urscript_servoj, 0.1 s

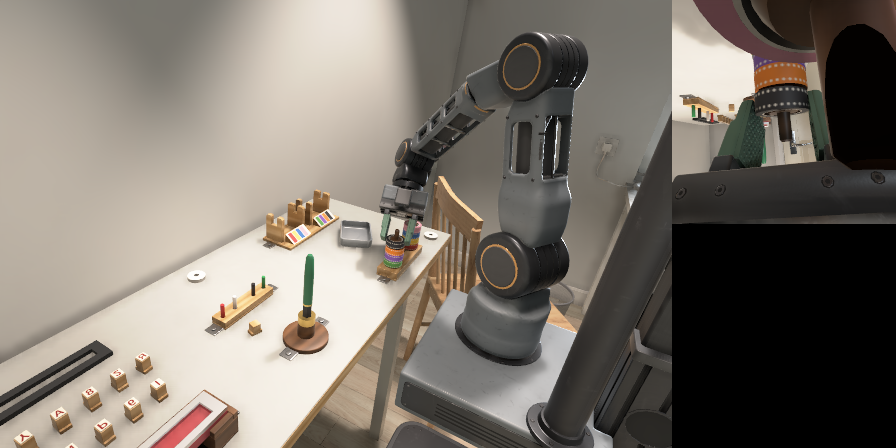R joints 32 5 131 29 76 30, 309 -50 93, -14 63 -76, -97 -22 -1, 41. Torso joints 434. Base. Camera 46 704 494, 43 -79 -44, -86 -51 7
servoj([0.5502, 0.0901, 2.2932, 0.4996, 1.3201, 0.5230])
rq_move(145)
set_torso([0.434])
set_base([0.000, 0.000, 0.0000])

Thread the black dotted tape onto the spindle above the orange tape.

servoj([0.5504, 0.0887, 2.2928, 0.4993, 1.3207, 0.5245])
rq_move(106)
